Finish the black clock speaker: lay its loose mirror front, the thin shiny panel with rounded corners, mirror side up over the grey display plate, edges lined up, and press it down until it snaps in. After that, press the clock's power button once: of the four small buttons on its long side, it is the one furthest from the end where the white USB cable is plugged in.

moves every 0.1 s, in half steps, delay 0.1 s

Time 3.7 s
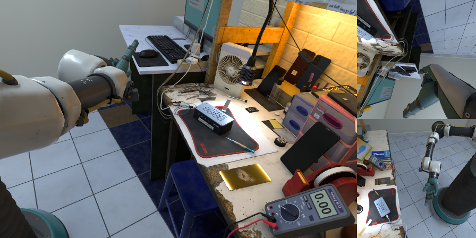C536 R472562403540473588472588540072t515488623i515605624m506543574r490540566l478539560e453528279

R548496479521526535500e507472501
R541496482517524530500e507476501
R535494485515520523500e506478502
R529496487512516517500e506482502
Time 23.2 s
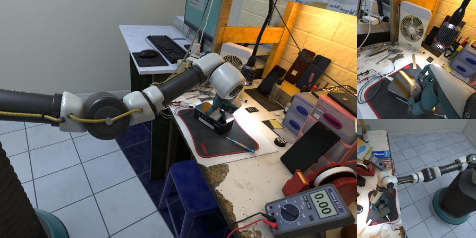C536 R543605410477594524573500568039t518510615i515583614m507545563r489543555l478542550e463575352

R496500492484506485500t499488507m500500506r500499504l500499503
R499504492484506485500t500493503i501509504m500500506r500498507l501498506
R498508493488506490500t499496500m500500506r500500504l500499502
R498508496492504494500t498499500m500499505l501498503
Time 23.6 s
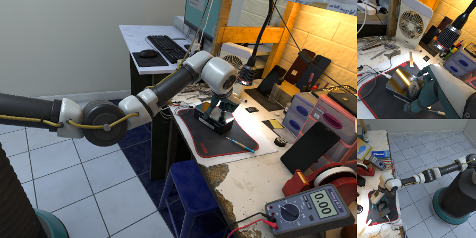C536 R543606409488598514576500565058t517497624i515596626m507544569r490541560l478540554e461580351

R497512497r500500502l501499503
R496512499m500500502r500500502l501500504
R496510499r500500502l501500502
Rr500500502l500500501
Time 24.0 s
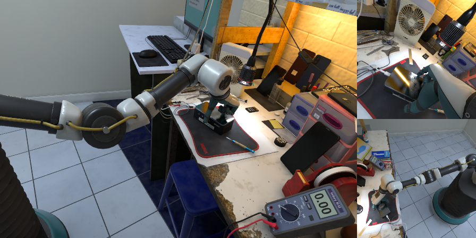C536 R543609408491599511577500563060t515496624i515598625m507543574r490541564l479539558e461582352

R496500499
Rr500499501
hold
hold
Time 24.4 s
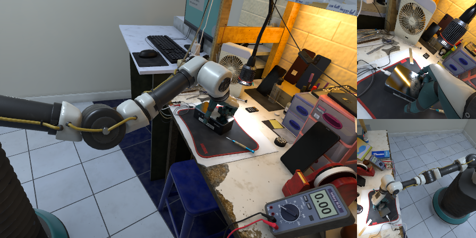C536 R543610408491599511577500563060t515496624i515598625m507544574r490541565l478539559e460582351

R498494496t500505500i500494500
hold
R498496496t500505500i500495500
Rt500504500i500495497
Rt500505497
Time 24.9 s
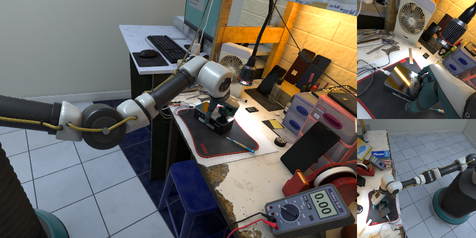C536 R544610408491599511577500563052t515500624i515592625m507544574r490540566l478539559e460582351

Rt500506500i500495501
Rt500508501i500492503m500500497r500500498l501501498
Rt500510502i500489503r500500497
Rm500500497l501501497
